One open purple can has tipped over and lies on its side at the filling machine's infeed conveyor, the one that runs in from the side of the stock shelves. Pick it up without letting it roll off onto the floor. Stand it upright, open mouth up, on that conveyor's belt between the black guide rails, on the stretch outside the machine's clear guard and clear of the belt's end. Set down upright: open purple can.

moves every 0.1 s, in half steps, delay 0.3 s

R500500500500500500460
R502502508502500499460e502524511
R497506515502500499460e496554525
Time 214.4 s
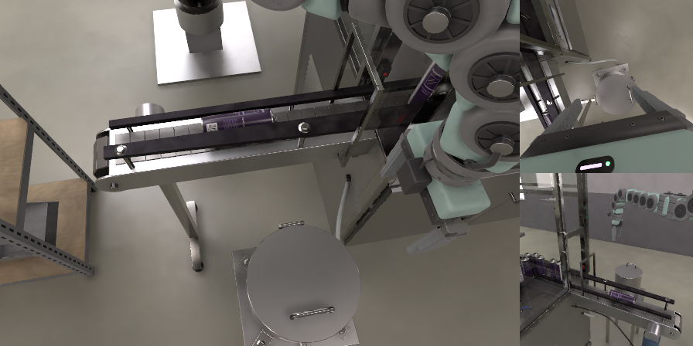C564 R552628296500600500517500401110e505543321

R487512521e492562535
R482514524498500501500e487558538
R477522544498500501460e482566545
R469530562500500500460e469570550
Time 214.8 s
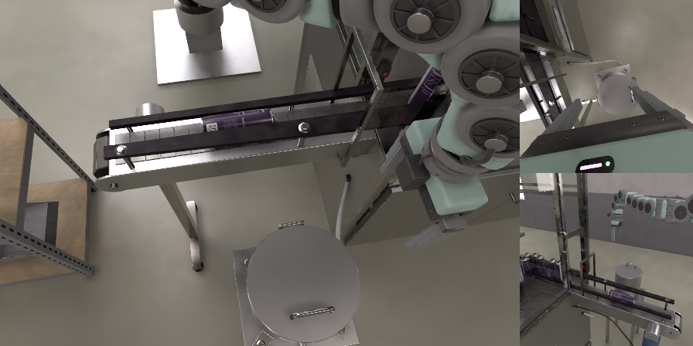C564 R551629299501600501517501401096e504552325

R460536574500500500460e455564554
R458536575500500500465e445556544
R454538580e434550534
R451540582e431544521
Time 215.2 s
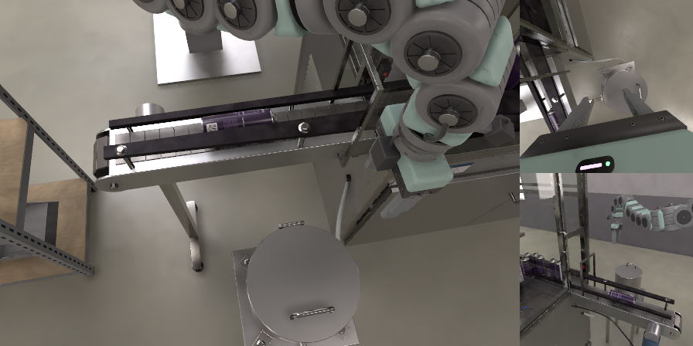C564 R544635312502600500517500401066e497566335

R453538586500500500500e426538508
R454540585e429542490
R453544586502500499500e442544480
R454548587e449548484
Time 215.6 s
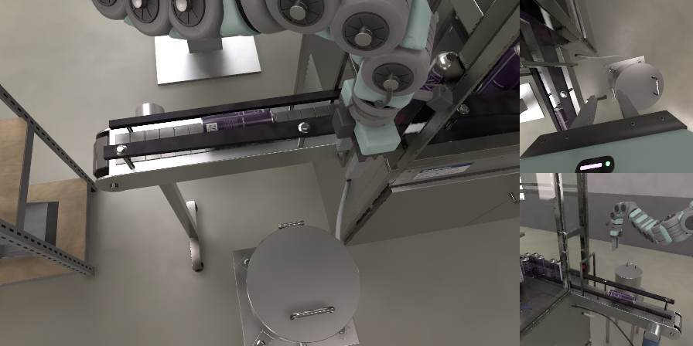C564 R534643329503600499517499401038e482576340

R454548587
R458546587
R459548584504502500500
R464548586503500498500
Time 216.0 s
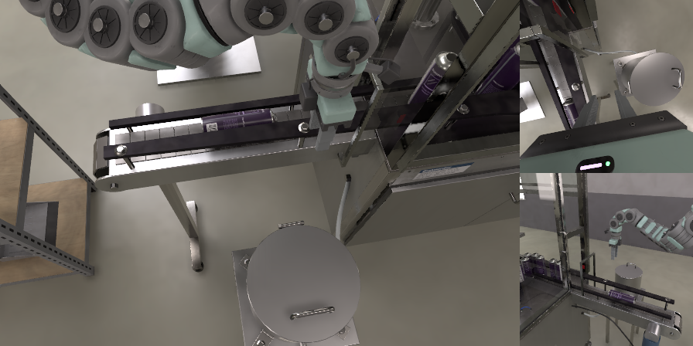C564 R526651345503600499517498402038e471585338

R464552586503500498500
R471554584
R474560582e484538537
R481562578502500499500e490530538
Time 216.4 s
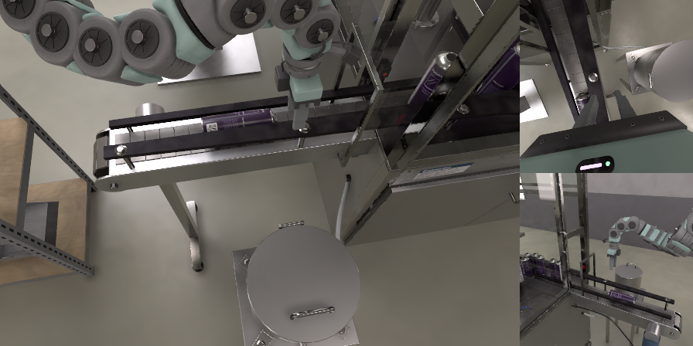C564 R517662363504600500517499402038e465594342

R488562563e493530536
R494560545501500497500
R497550527
R499538514
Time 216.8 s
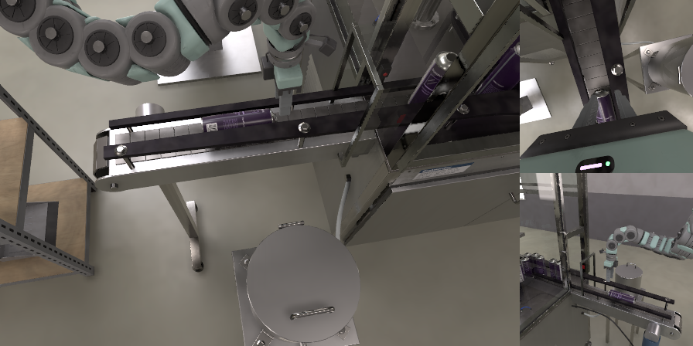C564 R513675379504600500517500401038e463602351

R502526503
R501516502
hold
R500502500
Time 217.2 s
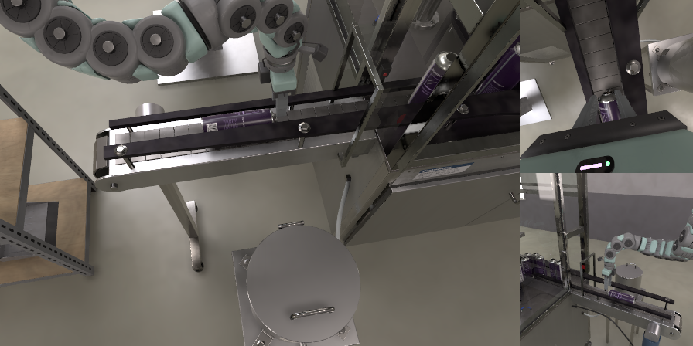C564 R512683383505600501517500401038e462607354

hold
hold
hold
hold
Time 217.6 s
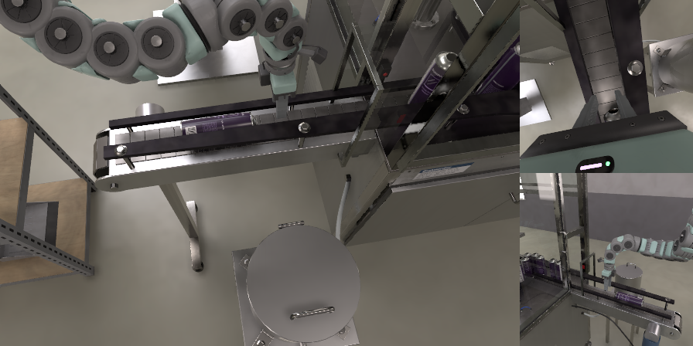C564 R513684383505600501517500401038e461607355

R485504495496500500500
R472506491490500499500
R464510491487500498500
R469510490487500498500
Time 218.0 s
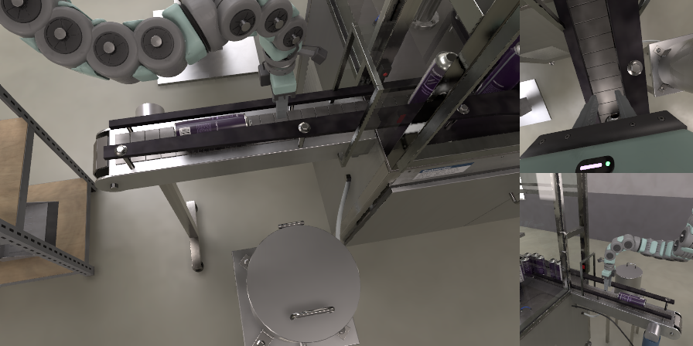C564 R511685382505600498517498401038e461608354

R478516494492500502500
R485528495497500506500
R489542493500500507500
R487550494499500505500
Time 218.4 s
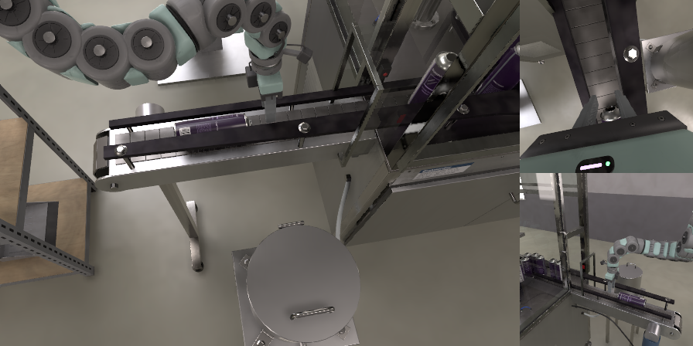C564 R505687381506599491517491402038e457609354

R487546494
R490536494
R492522498500500500500
R493510500
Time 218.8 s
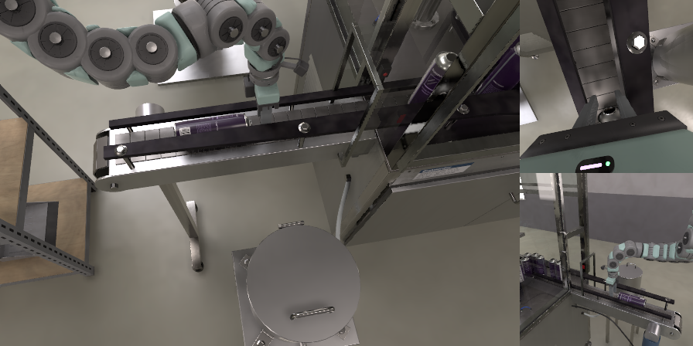C564 R503697379502600490517490402038e456614356

R495502499
R494500497500500500462
R495500499
R496500500
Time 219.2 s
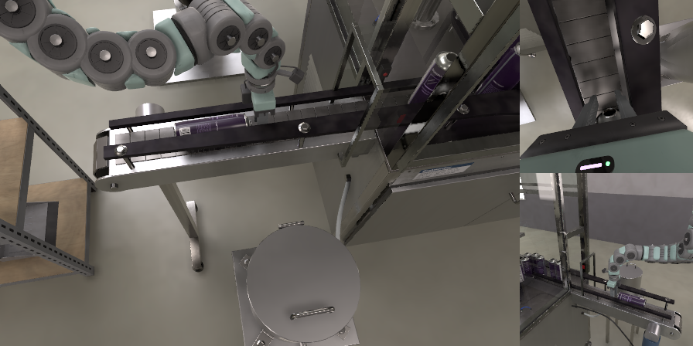C564 R501700378501600490517490402038e455615356

hold
R498500501
hold
hold
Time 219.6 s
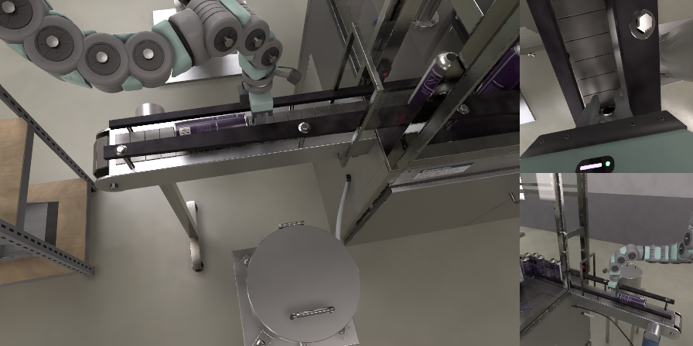C564 R500700378501600490517490402022e454615356

hold
hold
R500500500499500498538
R499500498
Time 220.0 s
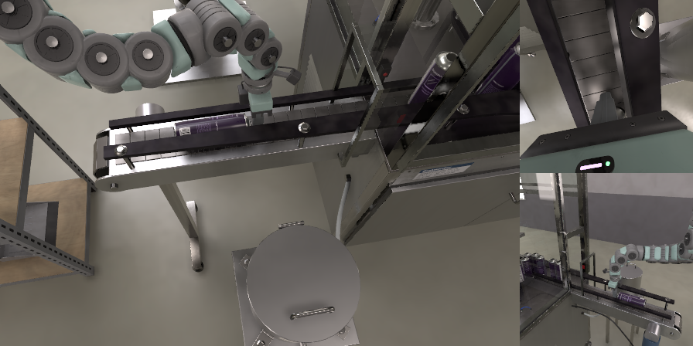C564 R500700378501600490517490402000e454615356

R496500498496502500500e500494500
R495500496495502499500e501494502
R496500498495500499500
R495500496495500499500
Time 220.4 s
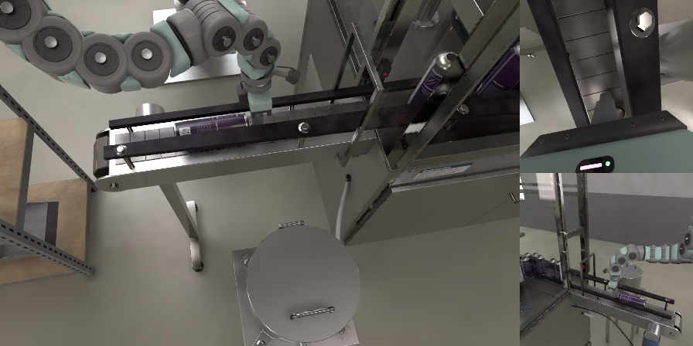C564 R499700378502599489517489402006e454615356

hold
R496500498497500499500
R495500499
R490502499
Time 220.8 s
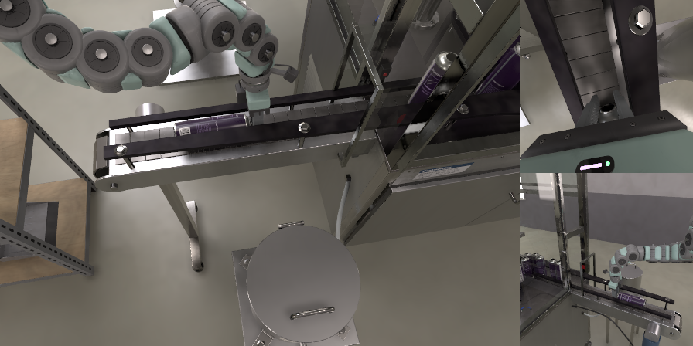C564 R499700378503599486516485402038e453615356

R492502498
R492500498498502501462
R495500499
R495500499500500500500
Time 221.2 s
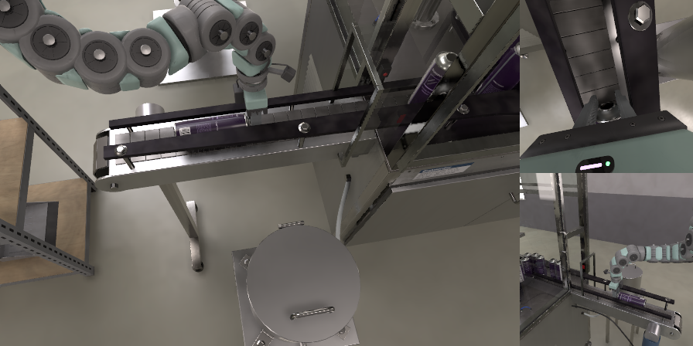C564 R497700377503599485516484403038e452615356

hold
R497500499
hold
hold
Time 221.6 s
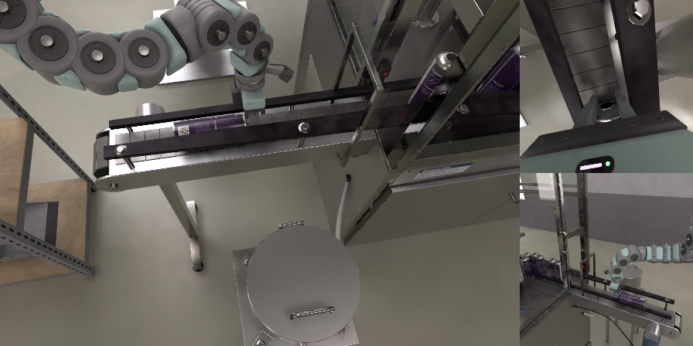C564 R496700377503599484516484403031e452615355

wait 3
R506490503501500495500
R510478506502500487500
R515464510504498479500e473492481
R520452511505498474500e460496479
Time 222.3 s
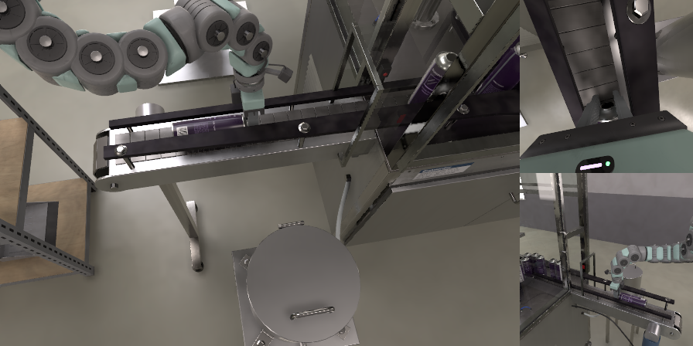C564 R496700377504599484516484403030e451615355

R524444509505498469500e451498480
R526442505505500465500e443502482
R525442504506500462500e437500479
R522442501507500461500
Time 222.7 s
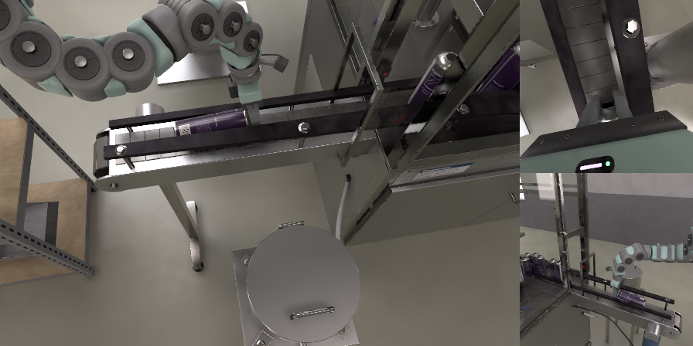C564 R500689379523597488514484402030e444613351

R520444502507500461500e434502483
R518446503506500462500e430512492
R515448503506500462500e427514494
R514450501507500461500e426518497
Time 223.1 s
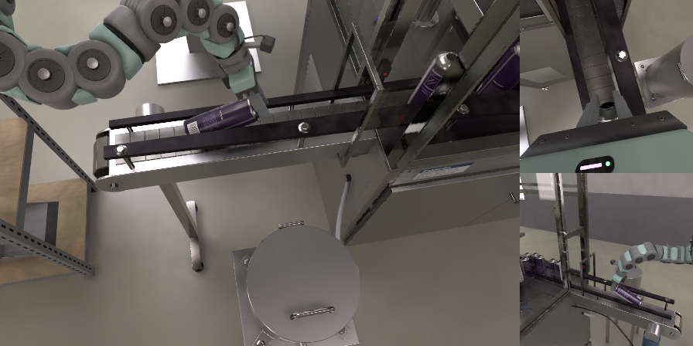C564 R505678380545589492510486402030e431613347

R511454498506500462500e422524501
R509456499506500462500e425524502
R510458501507500461500
R506464499507500461500
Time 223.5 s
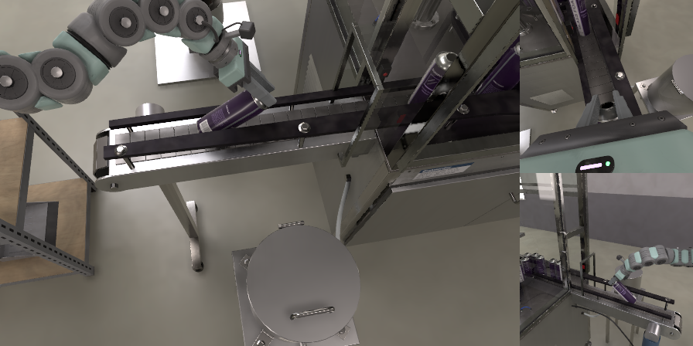C564 R508667381570572496506488401030e416617346

R504468500505500460500
R502470499505500460500
R501474497506500462500
R497478495507500464500
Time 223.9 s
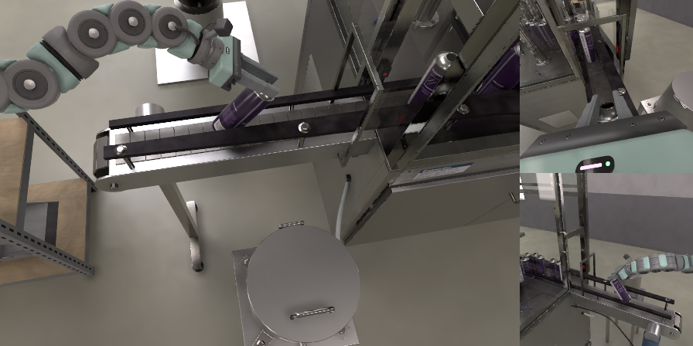C564 R509660381585553499503492400030e402623347

R496484498505500465500
R495490496502500468500
R495496503503500473500
R497500502503498477500
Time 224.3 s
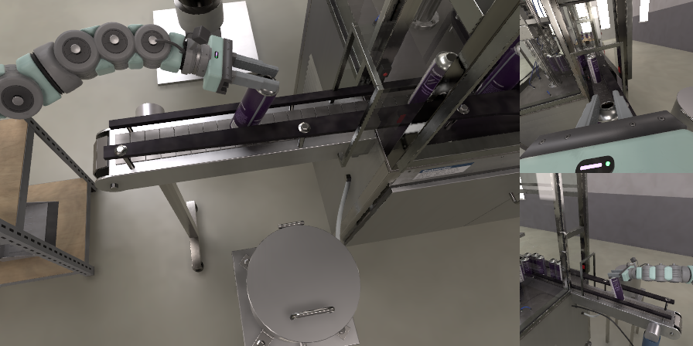C564 R509654380596528500501496400030e387634358

R499498503504498479500
R501498497502498480500
R502498496502498483500
R501500495501498490500
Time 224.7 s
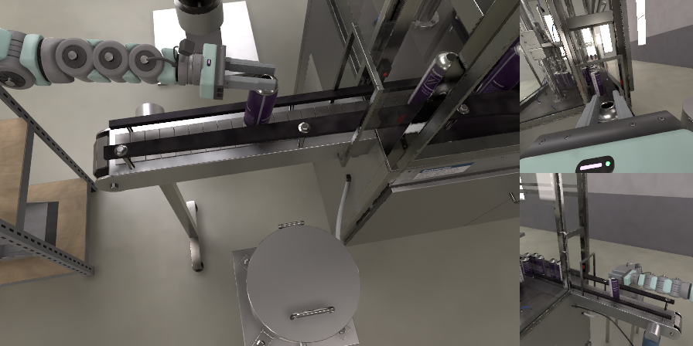C564 R508654381600508501501499400030e380639387

hold
R500502496499500498500
R501504497
R501504497
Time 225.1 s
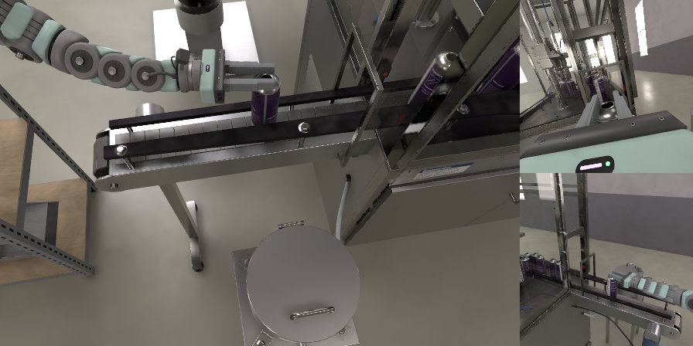C564 R508654381600500502502500400030e382640395

hold
hold
R500504500500500500516
hold
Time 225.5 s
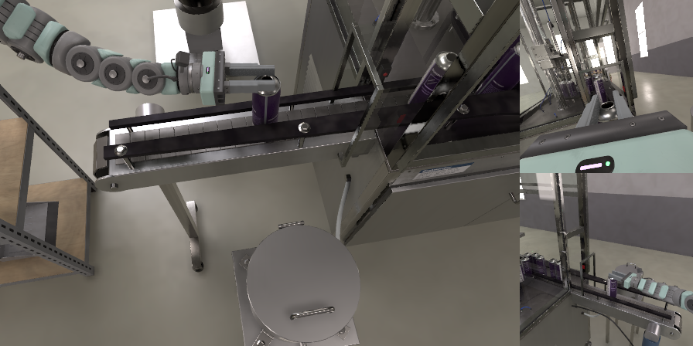C564 R508654381600499501501500400030e383640396

hold
hold
hold
hold
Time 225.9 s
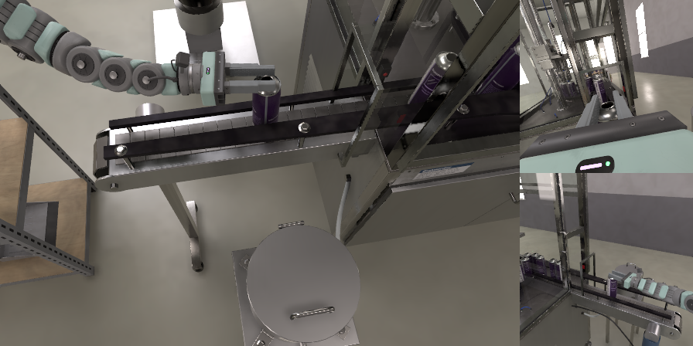C564 R508654381600499502502500400031e383641396

R497504499
hold
R499500498501500502540
R497490499501500502540
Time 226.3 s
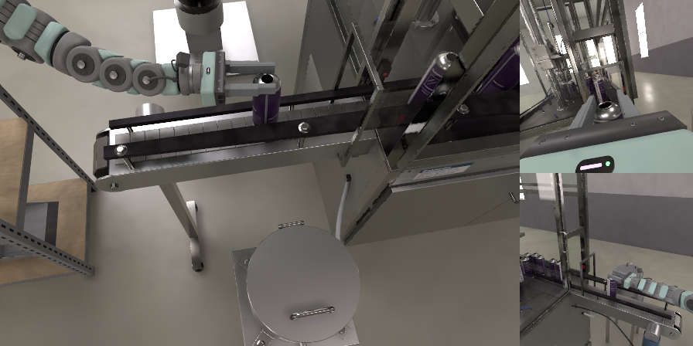C564 R508654381600499502502500400046e383641396

R493478500500500500540
R484460500499500498540
R474448499499502498537
R465444500
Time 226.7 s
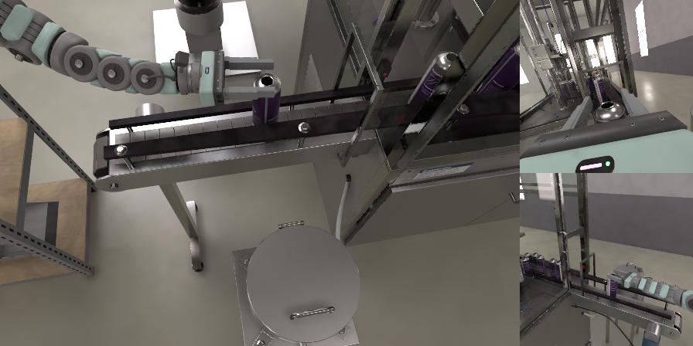C564 R507652381600500502502500400078e381640394

R457444502
R458454499500500500500
R465464500
R477478500
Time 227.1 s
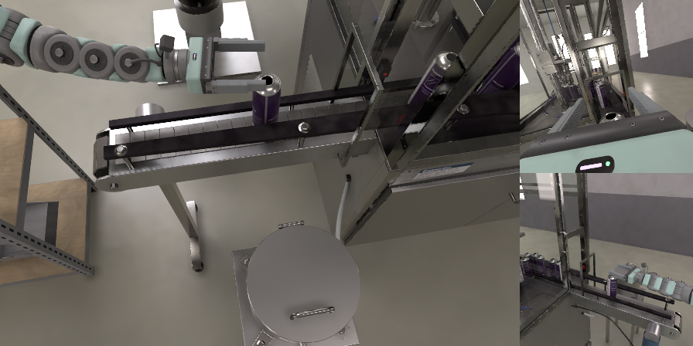C564 R500641381600500501501500400103e372635388

R484488500
hold
hold
hold
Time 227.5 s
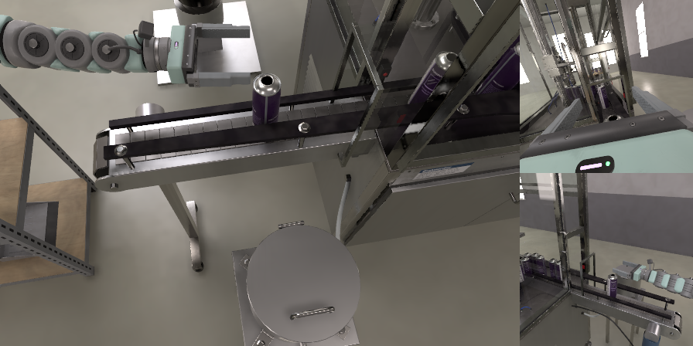C564 R494636381600500502502500400110e365632385

hold
hold
hold
hold
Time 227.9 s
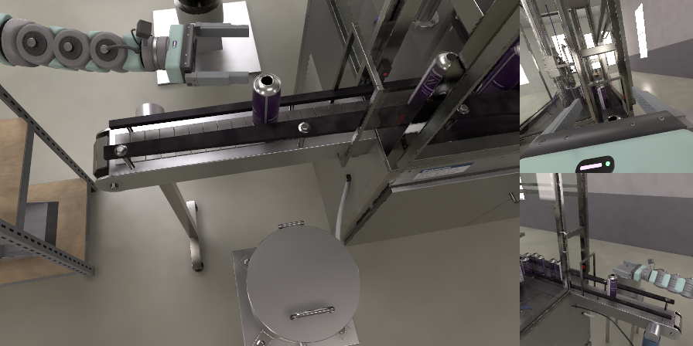C564 R494636381600500501501500400110e366632386

hold
hold
hold
hold
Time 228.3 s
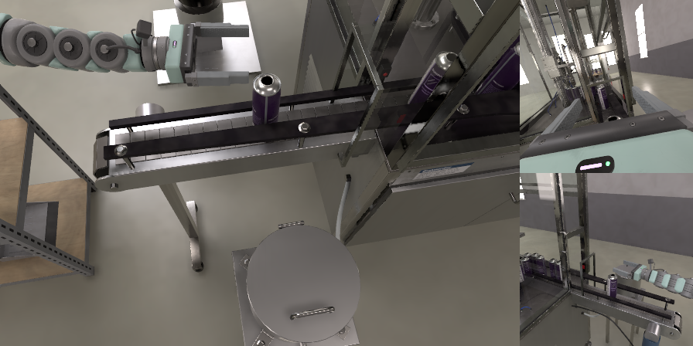C564 R494636381600500501501500400110e366632386

hold
hold
hold
hold
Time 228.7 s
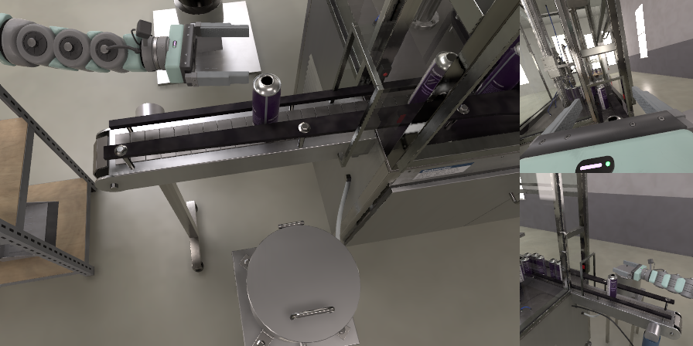C564 R494636381600500501501500400110e366632386

done
